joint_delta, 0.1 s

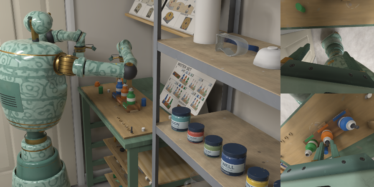R joints 82 60 -64 107 -141 130 55, 465 -323 171, 1 0 -100, 84 54 1, 20. L joints 107 -4 -81 99 141 -119 95, 327 -94 231, 0 0 -100, -76 -64 0, 110. Torso joints 319. Base. Camera -1301 -1531 873, 80 49 -35, 53 -85 0

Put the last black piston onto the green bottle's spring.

R506499499500500505498500
